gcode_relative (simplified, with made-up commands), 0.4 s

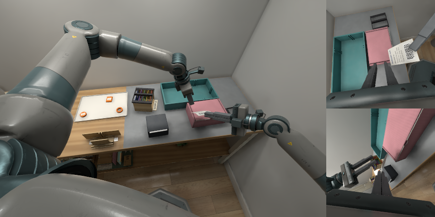R 561 -39 203, 23 86 -44, -48 -30 -83, 0. L 642 62 182, 21 -31 -93, -87 -49 -3, 27. Base. Head 21 51. Camera 126 26 730, 58 23 -78, 36 -93 0

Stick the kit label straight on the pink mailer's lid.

T1 G91 G1 X84.9 Y-9.1 Z-8.7 A-1.4 B1.9 C-0.5 S0.2
T2 G91 G1 X0.1 Y-0.3 Z0.0
